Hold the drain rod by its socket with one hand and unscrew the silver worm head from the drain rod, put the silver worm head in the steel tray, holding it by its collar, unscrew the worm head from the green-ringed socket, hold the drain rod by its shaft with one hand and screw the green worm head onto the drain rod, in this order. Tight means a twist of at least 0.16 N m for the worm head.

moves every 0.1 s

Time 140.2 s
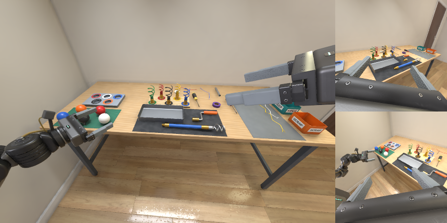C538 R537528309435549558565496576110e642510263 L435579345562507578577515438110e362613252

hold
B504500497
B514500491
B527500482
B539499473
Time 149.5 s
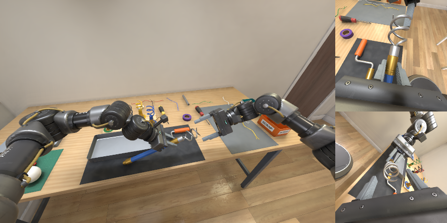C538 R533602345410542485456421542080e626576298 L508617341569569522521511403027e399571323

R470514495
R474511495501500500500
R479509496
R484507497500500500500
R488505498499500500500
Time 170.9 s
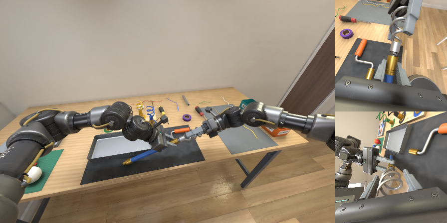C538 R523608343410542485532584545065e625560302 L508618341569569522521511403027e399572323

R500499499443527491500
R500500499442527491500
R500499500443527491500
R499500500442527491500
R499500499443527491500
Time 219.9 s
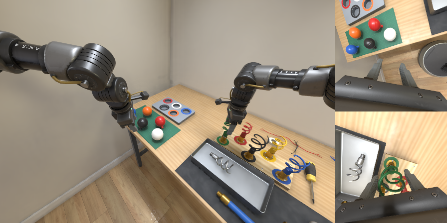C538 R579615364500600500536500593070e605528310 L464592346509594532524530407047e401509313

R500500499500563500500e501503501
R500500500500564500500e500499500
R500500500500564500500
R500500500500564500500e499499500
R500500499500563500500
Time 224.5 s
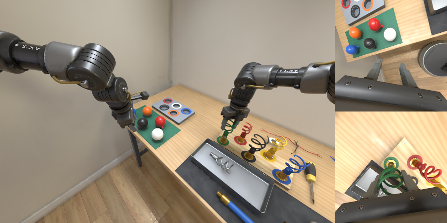C538 R579615364500600500596500529054e603524310 L464592346509594532524530407047e401509313

R500499499500437500500e502502500
R500499499500437500500
R500499499500435500500e501501500
R500499499500435500500
R500499499500437500500e500500500
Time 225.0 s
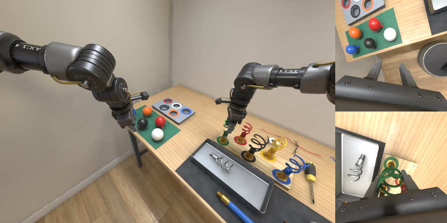C538 R579615363500600500516500599054e603524310 L464592346509594532524529407047e401509313

R500499499500437500500
R500499499500441500500
R500499500500460500500
R500499500500483500500
hold
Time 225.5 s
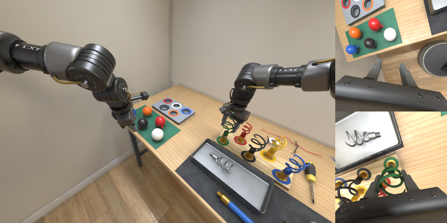C538 R579615363500600500441500581054e602522309 L464592346509594532524530407047e401509313

hold
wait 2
R500499500500502500516
R500499500500506500500
R500499500500524500500
R500500499500544500500
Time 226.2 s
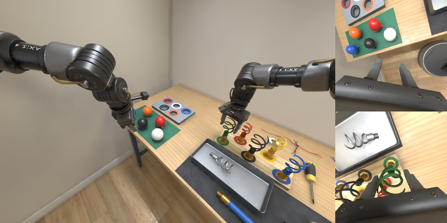C538 R579614364500600500452500588070e602522309 L464592346509594532524530407047e401509313

R501500499500556500500
R501500500500560500500
R500500500500560500500
R499500500500560500500
R500500500500560500500e501504501
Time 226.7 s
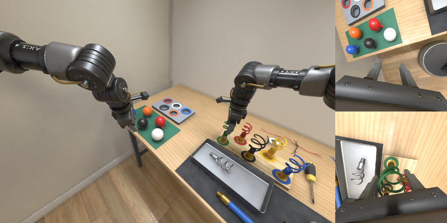C538 R579614363500600500549500587070e606528310 L464592346509594532524530407047e401509313

R500500500500561500500
R500500500500561500500e499499500
R500500499500560500500e499497500
R500500500500559500500e499498500
R499500500500560500500e500500500
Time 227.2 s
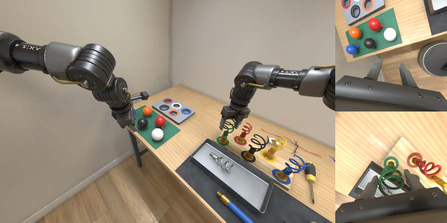C538 R579615364500600500600500500070e606528310 L464592346509594532524530407047e401509313

R500500500500560500500e501502500
R500499500500560500500e499498500
R500500499500561500500
R500500499500560500500e499498500
R500500500500560500500
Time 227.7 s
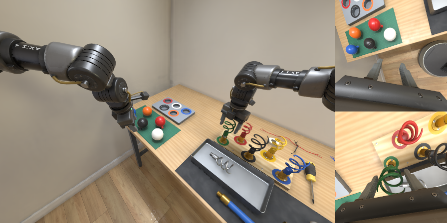C538 R579615363500600500549500413070e606529310 L464592346509594532524530407047e401509313

R500499500500560500500e498499501
R500500500500560500500e499501501
R500500500500560500500e498497500
R500500499500560500500e499499500
R500500499500556500500e499499500
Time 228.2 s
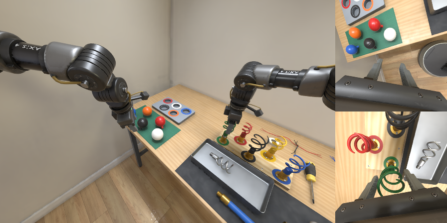C538 R579614363500600500449500414070e605528310 L464592346509594532524530407047e401509313

R500500500500537500500
hold
hold
hold
R500500499500499500471
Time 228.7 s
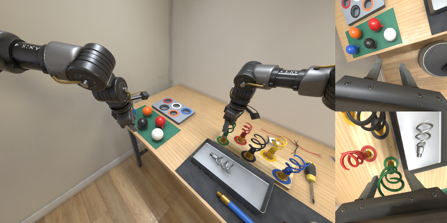C538 R579614364500600500424500435070e605528310 L464592346509594532524530407047e401509313

R500500499500494500500
R500499500500474500500
R499499500500452500500
R499499500500440500500e494486498
R499499500499436500500e494489499
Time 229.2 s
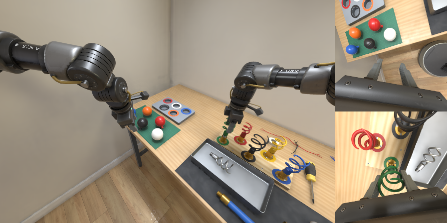C538 R579614364500600500481500402054e604526310 L464592346509594532524530407047e401509313

R499499499499436500500
R499499499500437500500e500499500
R499499499500436500500e501501500
R499499499499437500500e500501500
R499499499499436500500e499501501
